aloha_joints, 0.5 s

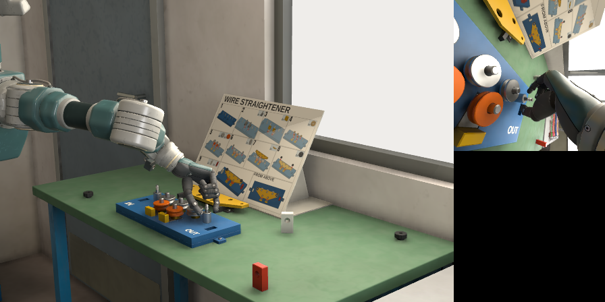R joints 83 85 -107 130 26 -89 63, 393 -423 63, -19 -54 -82, 94 -33 0, 18, tips 15 24 124, 15 70 125, 6 43 73, -10 40 65, -21 39 59. Torso joints 667. Base. Camera -767 -1571 602, 71 66 -23, 68 -74 -2
[1.443, 1.485, -1.860, 2.272, 0.459, -1.552, 1.105, 0.19, 0.015, 0.024, 0.124, 0.015, 0.070, 0.125, 0.006, 0.043, 0.073, -0.010, 0.040, 0.065, -0.021, 0.039, 0.059, 0.667, 0.000, 0.000, 0.000]

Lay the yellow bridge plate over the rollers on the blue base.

[1.457, 1.496, -1.842, 2.282, 0.478, -1.562, 1.081, 0.28, 0.014, 0.017, 0.126, 0.015, 0.079, 0.127, 0.006, 0.045, 0.082, -0.010, 0.040, 0.065, -0.021, 0.039, 0.060, 0.667, 0.000, 0.000, 0.000]
